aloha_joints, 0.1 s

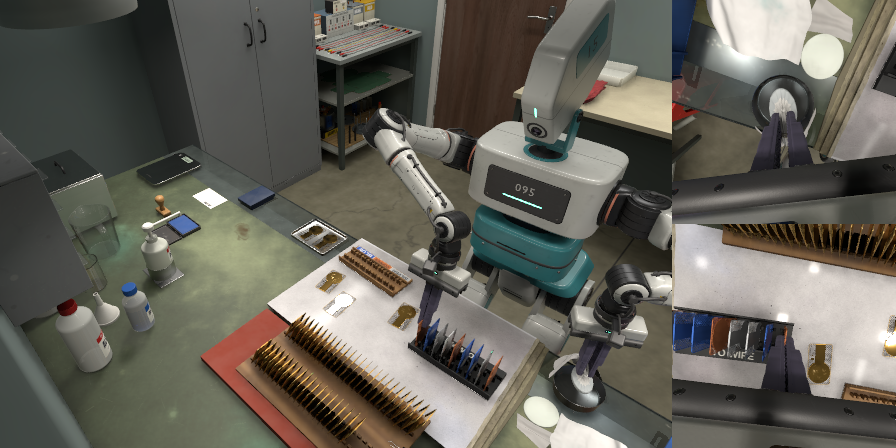R joints 120 15 -118 101 104 -66 78, 470 -48 91, 21 -2 -98, 0 -100 2, 1. L joints 93 72 -90 132 92 -92 86, 331 282 62, 0 0 -100, 45 -89 0, 10. Torso joints 251. Base. Camera 1140 313 942, -57 -55 -60, -68 73 -3
[1.615, 1.264, -1.566, 2.305, 1.611, -1.598, 1.507, 0.07, 2.091, 0.266, -2.063, 1.764, 1.809, -1.152, 1.367, 0.01, 0.251, 0.000, 0.000, 0.000]

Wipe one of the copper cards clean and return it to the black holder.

[1.615, 1.264, -1.566, 2.305, 1.611, -1.598, 1.507, 0.00, 2.092, 0.266, -2.062, 1.764, 1.809, -1.152, 1.367, 0.00, 0.251, 0.000, 0.000, 0.000]
